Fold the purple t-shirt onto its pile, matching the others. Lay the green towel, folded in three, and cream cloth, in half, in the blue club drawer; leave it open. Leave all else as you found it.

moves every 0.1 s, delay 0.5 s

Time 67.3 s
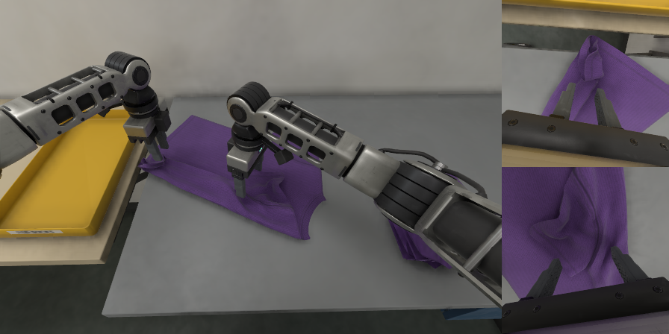C548 R499614340500600500456500410080e556565296 L442607358501600500514500599032e409550294 E500549

hold
R500501500
R500502500
R500503500
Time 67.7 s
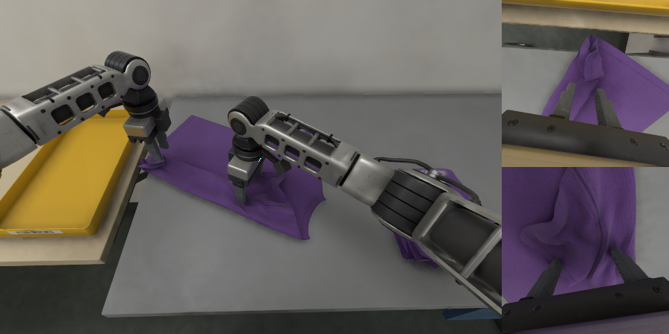C548 R499620340500600501456501410080e555567295 L442607358501600500514500599032e409550294 E500549

hold
R500502500
hold
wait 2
R502501496500498500500
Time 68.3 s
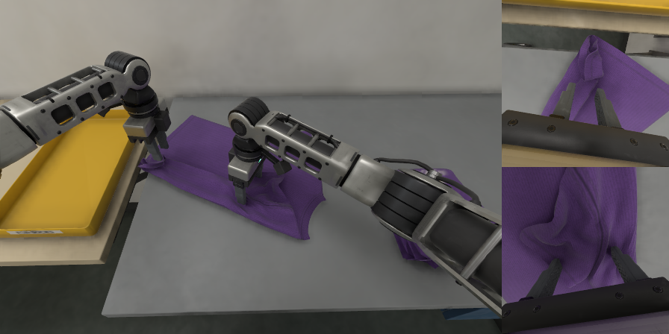C548 R499620340500600501456501410080e555567295 L442607358501600500514500599032e409550294 E500549

R506501490500496500500
R508502486499495500500
R509502485499495500500
R509502485500494499500
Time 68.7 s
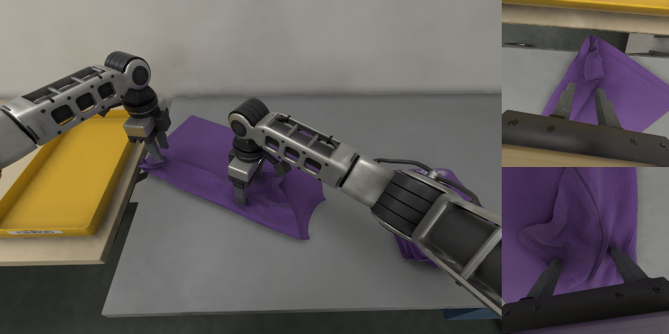C548 R499621340500600501456501410080e555568295 L442607358501600500514500599032e409550294 E500549

R510502485500494499500
R510502484499494500500
R510502484499494500500
R510502484500494500500
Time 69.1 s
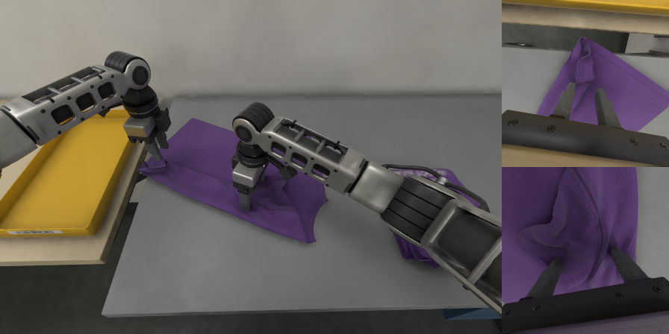C548 R501621335500600500462500408080e560570293 L442607358501600500514500599032e409550294 E500549

R510503484500494499500
R509503484499494499500
R509502484499494500500
R510503484499494500500
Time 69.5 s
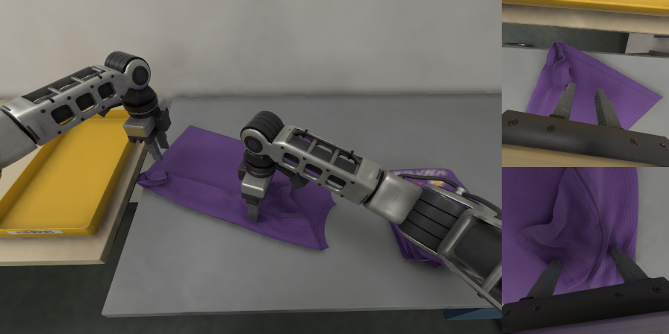C548 R505621329500600500470500405080e566572291 L442607358501600500514500599032e409550294 E500549

R510503484500494499500
R510502485500494499500
R510502485499494500500
R510503484499494500500
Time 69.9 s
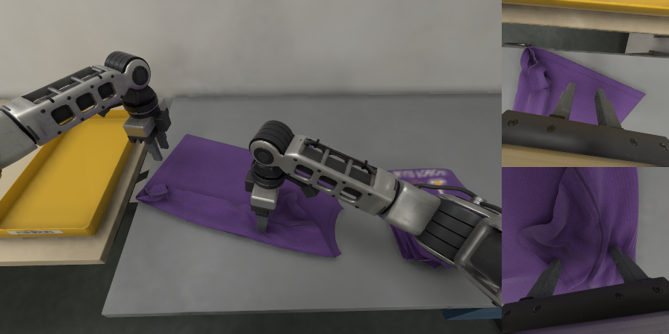C548 R509621323500600500478500403080e571573289 L442607358501600500514500599032e409550294 E500549

R510503484500494499500
R510502484500494499500
R510502484499494500500
R510503484499494500500
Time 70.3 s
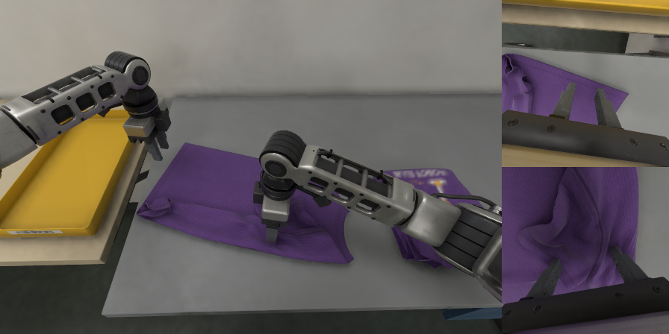C548 R513621317500600500486500401080e576575286 L442607358501600500514500599032e409550294 E500549

R510503485499494499500
R508502488500496499500
hold
R502503498499499500500
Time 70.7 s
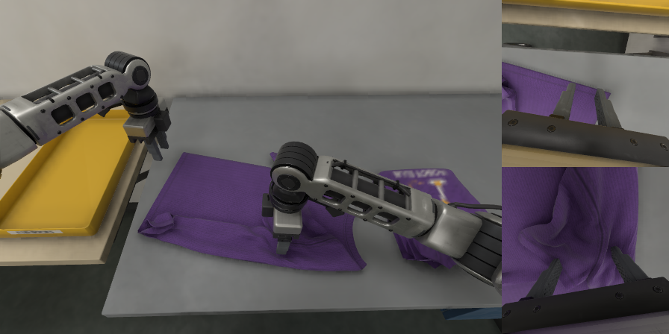C548 R517621310500600500496500400080e583575282 L442607358501600500514500599032e409550294 E500549

R501503499
hold
hold
hold
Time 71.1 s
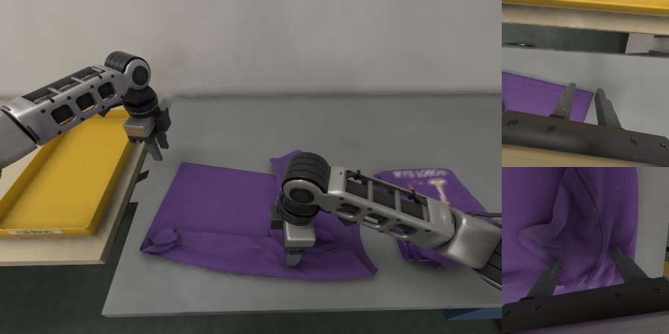C548 R520621305500600500502500400080e586575280 L442607358501600500514500599032e409550294 E500549

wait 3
R501502499500501499500
R501503499500503499500
R500504500500504500500
R500504500500505500500
R501504500500506500500
R501503500499506499500
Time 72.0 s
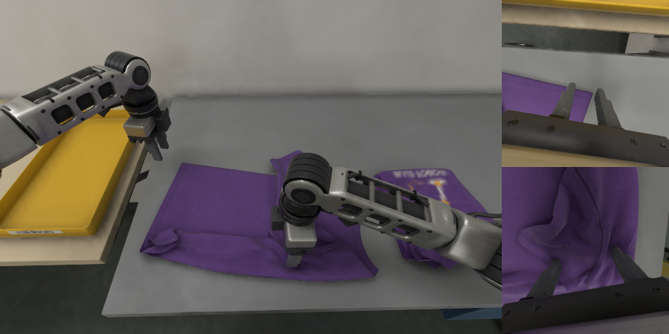C548 R520621305500600500502500400080e587575279 L442607358501600500514500599032e409550294 E500549

R500503500500506499500
R500504500500506500500
R501504500500505500500
hold
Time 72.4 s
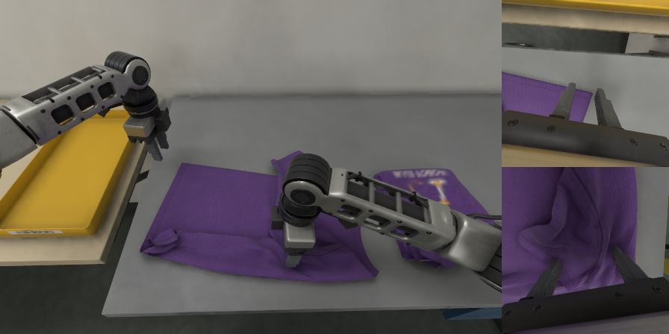C548 R520621305500600500497500400080e587576279 L442607359501600500514500599032e409550294 E500549

hold
L508500481500504500495e487500492
L516500461500509501490
R500503500 L519501452500510501500
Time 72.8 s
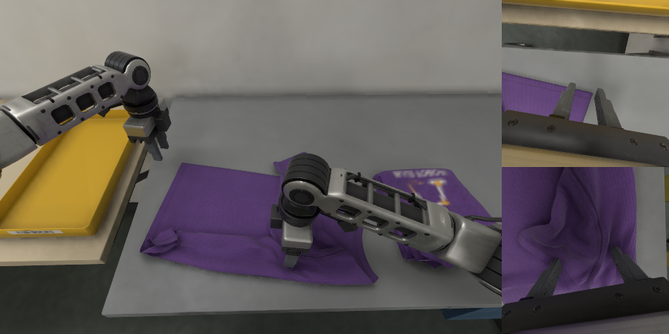C548 R520621305500600500488500401080e586577278 L442607358501600500514500599032e409550294 E500549

L520501452500510500495
R500503500500501500500 L519501453499510500500
L519500453499510500494
L519500453499510500500e491502491
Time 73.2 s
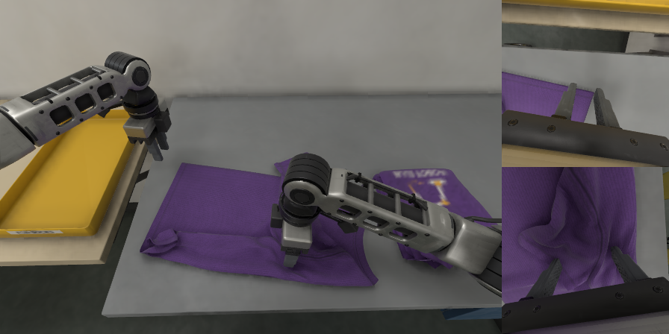C548 R520621305500600500487500401080e586577278 L444607355501600500516500599027e407550293 E500549

R501504500 L520501452499510500497e493502493
L520500452499510500500
R500503500 L519502455499509500500
L514508467500506500500
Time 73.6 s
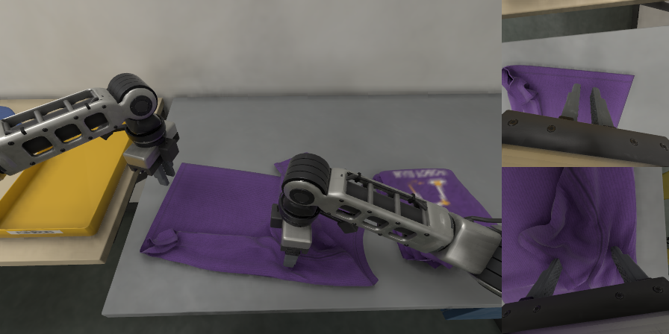C548 R520621305500600500487500401080e586577278 L452607335500600501531499595017e399552286 E500549

L511514479
L509517485
L508517487
L505515492
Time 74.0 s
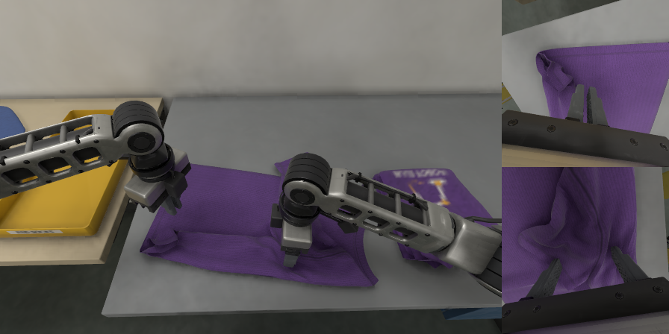C548 R520621305500600500487500401080e586577278 L461607312500600501546500589007e396555282 E500549

L502513497
L500513500
L499512501
L495507503
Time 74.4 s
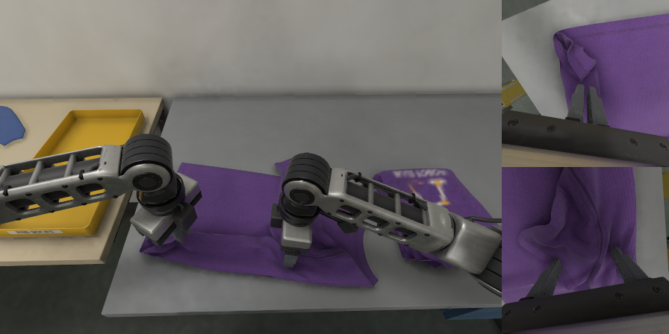C548 R520621305500600500487500401080e586577278 L466612303500600501549499587007e397558281 E500549

L491502505
L489500506
L490500507
L490500507
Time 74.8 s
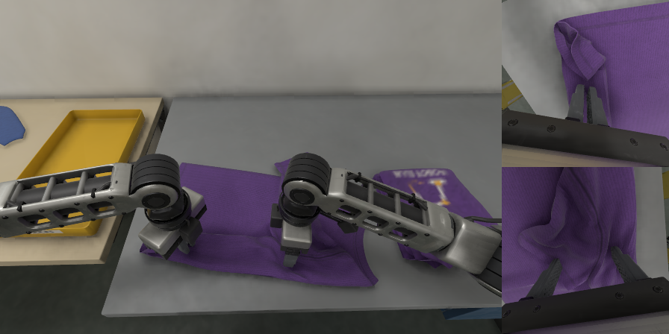C548 R520621305500600500487500401080e586577278 L467618301500600501549500587007e398561280 E500549

L489500506
L489500506
L489500506e495492499
L489500507
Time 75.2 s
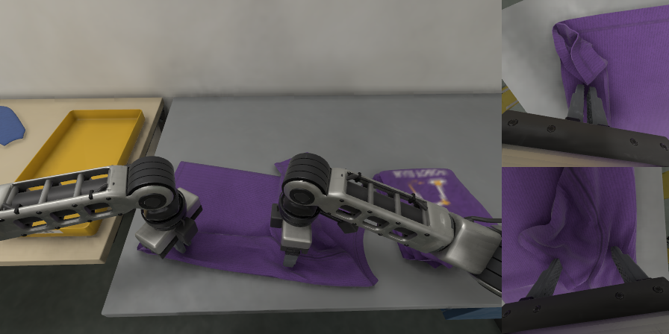C548 R520621305500600500487500401080e586577278 L464620303500600501549500587007e396560278 E500549

L490500506
L490500506
L489500506
R501504500 L489501506
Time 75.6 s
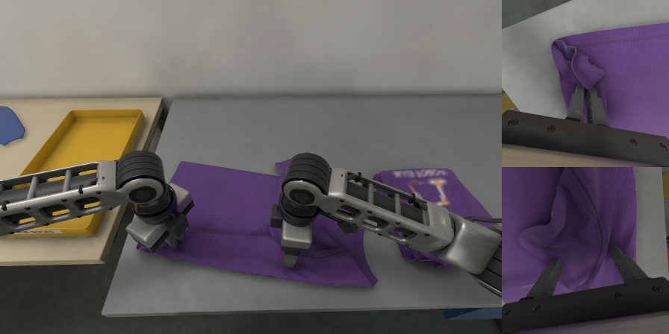C548 R520621305500600500486500401080e586577278 L459620305500600501549500587007e394559276 E500549

L490501506
R501503500 L494500504
hold
hold
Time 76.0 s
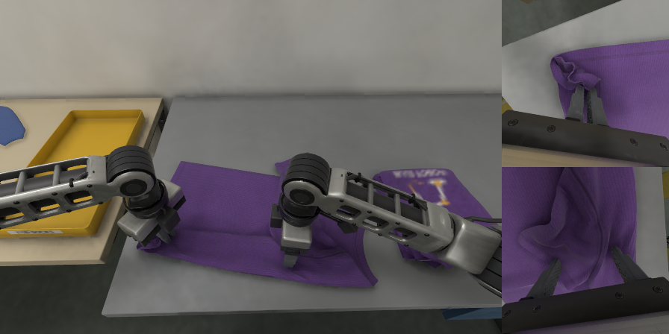C548 R520621305500600500486500401080e586577278 L455620308500600501549500587007e391556275 E500549

R501504500
hold
L496501502
L492501505
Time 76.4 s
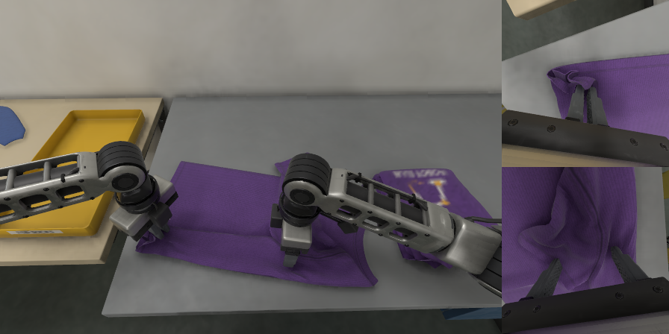C548 R520621305500600500486500401080e586577278 L451620310500600500549500587007e389555274 E500549

L490501506
L490500506
L491500506499500500500
L491500506
L490501505
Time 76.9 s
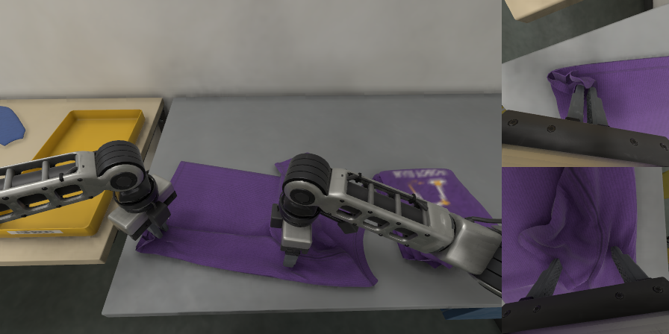C548 R520621305500600500486500401080e586577278 L449620311500600500549500587007e389554273 E500549

L490501505
L490501505
L491498506500498500507
L496487509500494500500
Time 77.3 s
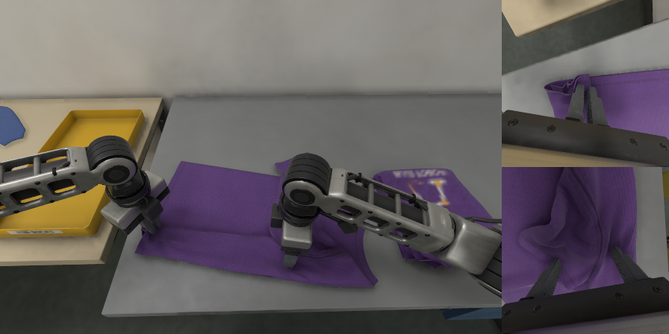C548 R520621305500600500486500401080e586577278 L446620313500600500549500587007e388554273 E500549

L501476512500490500508
L504471513500487500500
L505473516500487500506
L511483528500490500500
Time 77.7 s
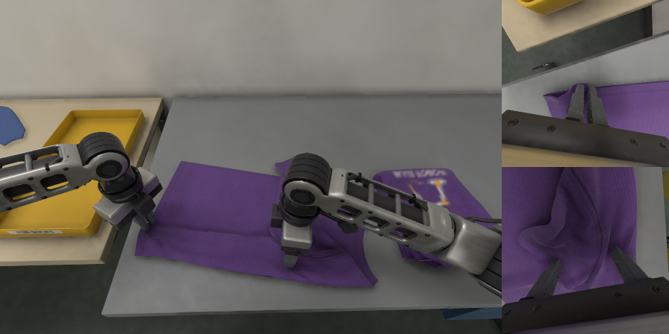C548 R520621305500600500486500401080e586577278 L441620315500600500549500587007e386552271 E500549

L516494540500493500506e526501530
L519500546500494501500
L518501548500494501506
L519501548500495500500
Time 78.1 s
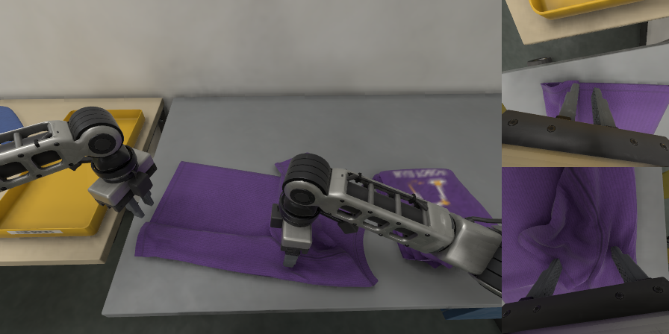C548 R520621305500600500486500401080e586577278 L441610320500600500535500594028e387550273 E500549

L517500545501495500500
L511500528
L504500510501499500500
hold
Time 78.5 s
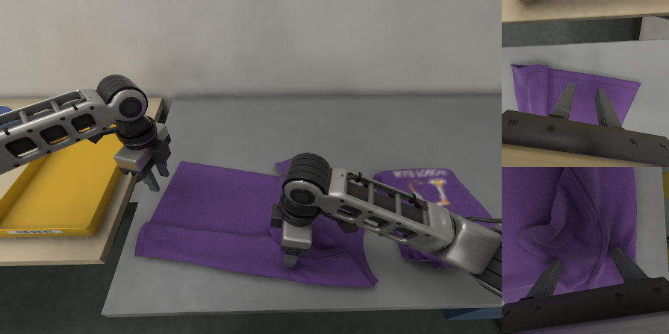C548 R520621305500600500486500401080e586577278 L448607338499600499524501597040e396550284 E500549

hold
hold
hold
R500485500
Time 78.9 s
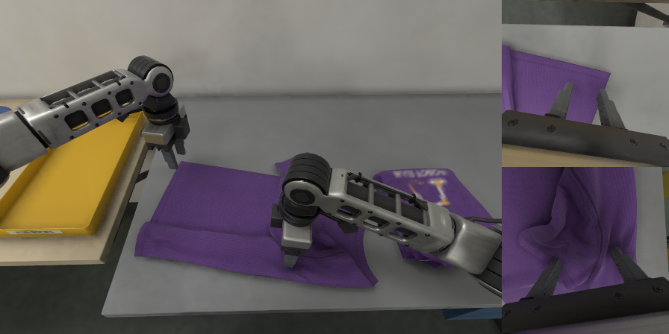C548 R520621305500600500487500401080e586577278 L454607352500600499518501598040e411550295 E500549

R501472503500500499494
R506477520500499500500
R511490537500498500492
R514496545500497500500
R514496546500496500494
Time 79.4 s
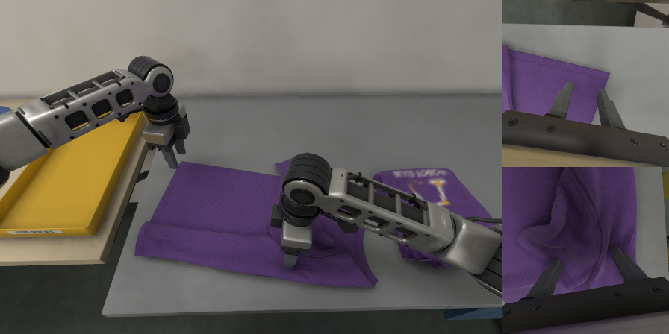C548 R520621305500600500486500401080e586577278 L454607352500600500518500598040e411550295 E500549

R514496546500496500500e497483515
R513496546500497500494e495483516
R513497546501497500500
R514496546501497500494
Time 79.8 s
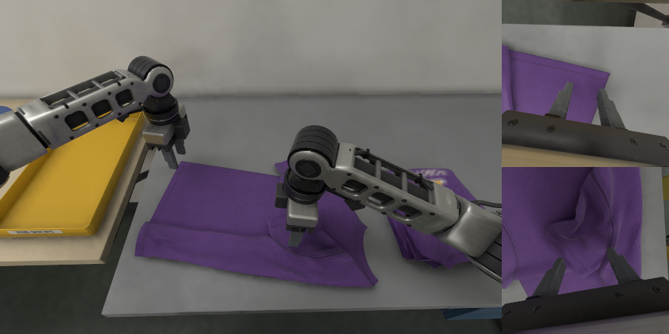C548 R522612313501600500488500401068e586573282 L454607352500600500518500598040e411550295 E500549

R514496545501497500500
R514496545501496500494
R514497546500496500500
R513497543500497500500
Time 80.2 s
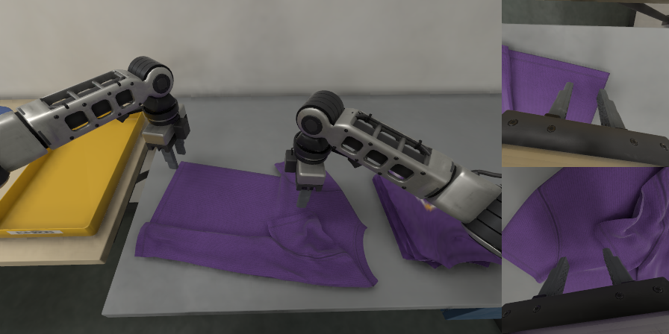C548 R528611333501600499493499400056e584566289 L454607352500600500518500598040e411550295 E500549

R508498526501498500500
R503499509
hold
hold
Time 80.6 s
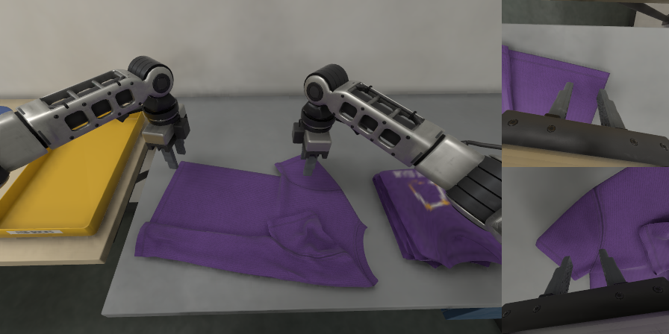C548 R534609353500600499498499400044e578560296 L454607352500600500518500598040e411550295 E500549

hold
hold
R500508500500506500496 L499509505500500500496
R500516501500511500492 L499518511500500500492
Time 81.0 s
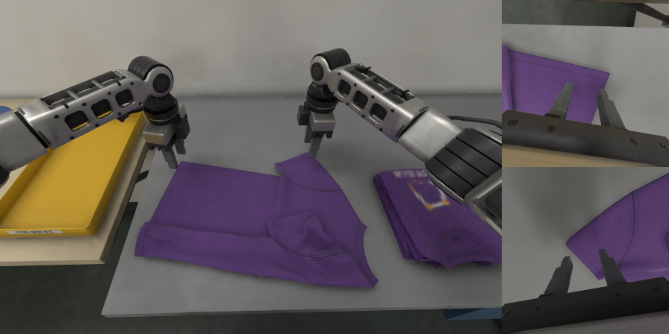C548 R538608364500600499502499400044e571554300 L454607352500600500518500598040e411550295 E500549

R500520501500513500500 L499523513
R500519501501512500500 L499521512
R500517500501508500500 L499519508
R500515500 L500516503
R500509500500500500500 L500509500
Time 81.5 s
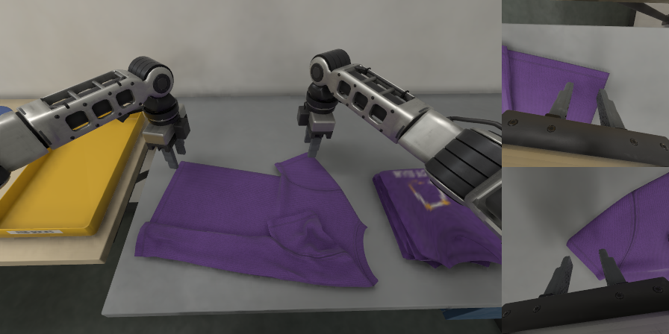C548 R538609365500600500498500400044e570555300 L454608353500600500518500598035e412551295 E500549

hold
R500500500 L500500500
hold
hold
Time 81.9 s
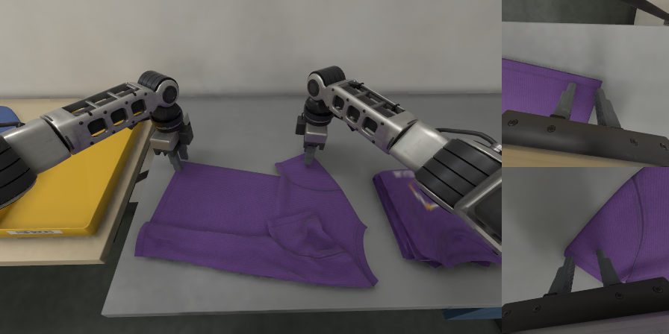C548 R538618365500600500482500402036e568558299 L453618358500600499518501598032e417554296 E500549

R500501500 L500501500
R500502500 L500502500
R500504500 L500503500
R500504500 L500503500
R500503500 L500504500
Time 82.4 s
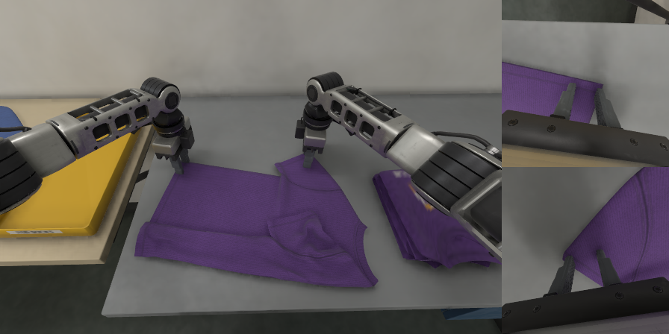C548 R538620365500600500482500402036e567559299 L453620358500600500518500598032e418555296 E500549

R500503500 L500504500
L500505500
R500503500
hold
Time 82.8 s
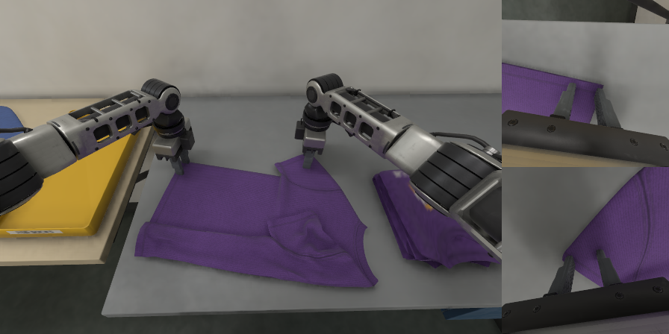C548 R538621365500600500482500402036e567559299 L453621358500600500518500598032e418555296 E500549

hold
R500503500500500500495 L500505500500500499496
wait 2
L500505500500500500497
R500504500
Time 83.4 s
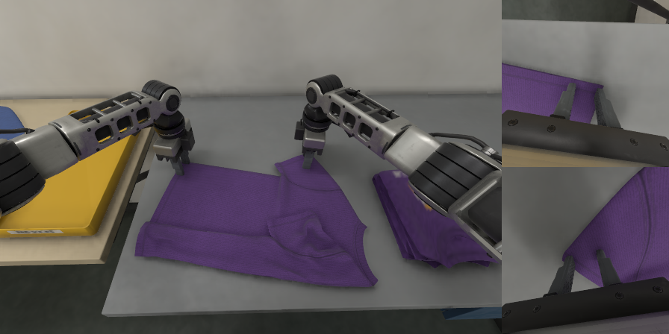C548 R538621365500600501482501402036e567559299 L453621358500600500518500598032e419555297 E500549

L500504500
hold
hold
R500503500
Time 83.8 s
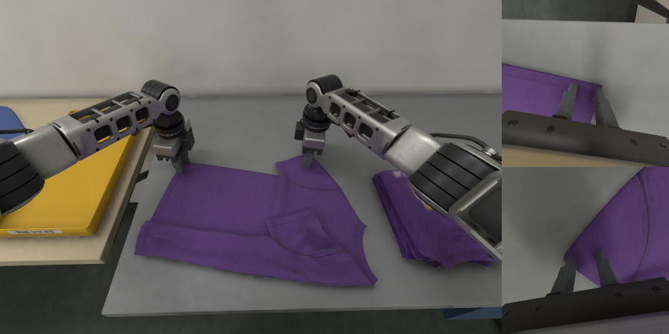C548 R538621365500600501482501402031e567559299 L453621359500600500518500598028e418555296 E500549

L500505500500500500503
hold
L500504499
R500504500 L500504499500500500497
hold
L500505499
R500503500
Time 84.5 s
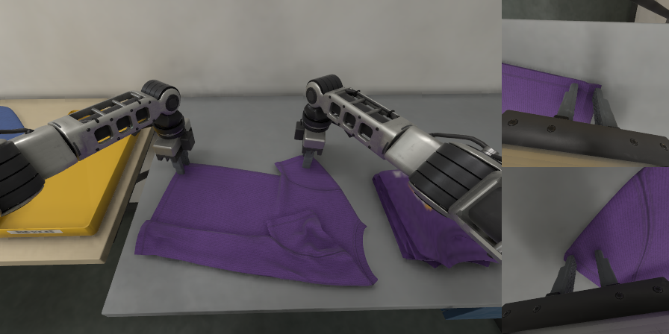C548 R538621365500600501482501402031e567559299 L453621359500600500518500598028e418555296 E500549

hold
hold
R500504500
L500504500500500500503
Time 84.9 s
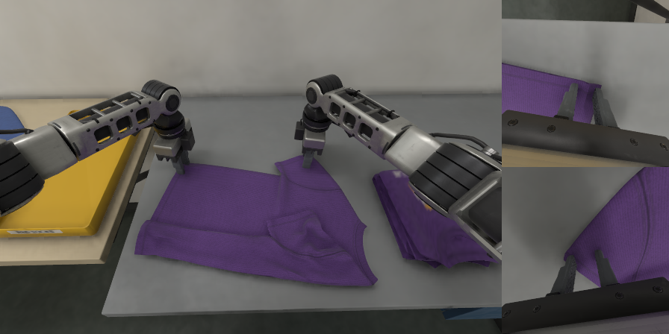C548 R538621365500600501482501402031e567559299 L453621358500600500518500598025e418555296 E500549

hold
L500505500
L500505499499500500497
R500503500
L500504500
hold
R500504500
hold
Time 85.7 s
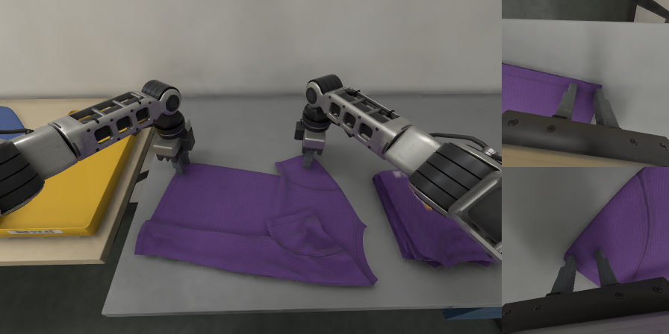C548 R538621365500600501482501402031e567559299 L453621359500600501518500598028e418555296 E500549

L500504500500500500503
R500503500
L500504500500500500497
hold
R500504500
hold
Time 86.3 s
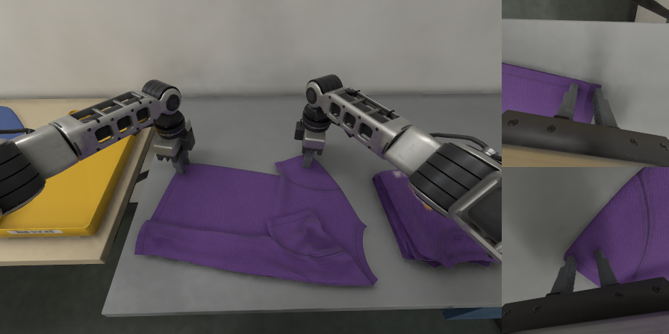C548 R538621365500600501482501402031e567559299 L453621358500600500518500598025e419555297 E500549

hold
R500503500
L500505500500500499503
hold
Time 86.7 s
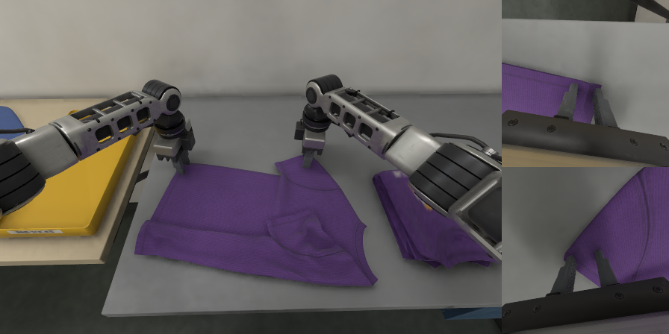C548 R538621365500600501482501402031e567559299 L453621359500600500518500598025e419555297 E500549

R500504500 L500504499500500500500
L499504499500500500497
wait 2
R500503500
hold
L500505500
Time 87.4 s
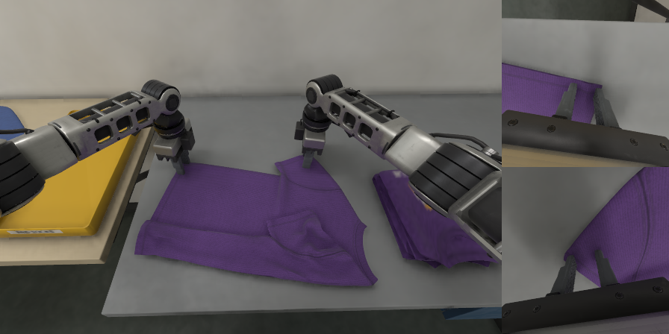C548 R538621365500600501482501402031e567559299 L453621358500600500518500598028e418556296 E500549

hold
R500504500 L500504499500500500503
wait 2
L499505500499500500497
R500503500499500500494 L499505500499500500494
hold
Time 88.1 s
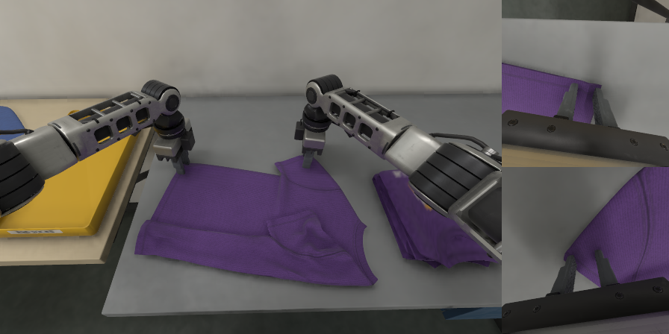C548 R538621365500600501482501402031e567559299 L453621359500600500518500598025e418556296 E500549

hold
R501504500
R501504500500500500495 L499504500500500500496
hold
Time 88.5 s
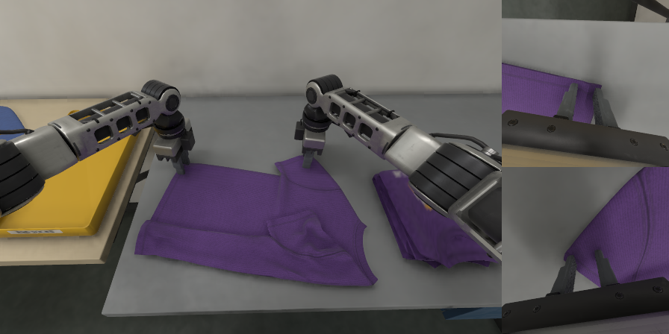C548 R538621365500600501482501402029e567559299 L453621359500600500518500598023e418556296 E500549

L500504500500500500497
hold
R500504500500500500495 L500505500500500500497
hold
L499504499
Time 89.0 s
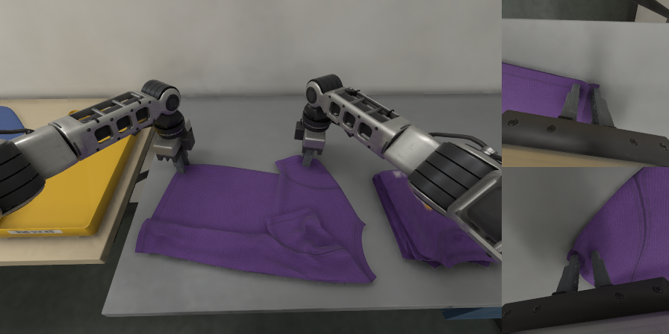C548 R538621365500600500482500402021e567559299 L453621359500600500518500598019e419556296 E500549

hold
R501504499499500500497 L500505500
R501504499499500500492
R501504500499501499497 L500504500500500500496
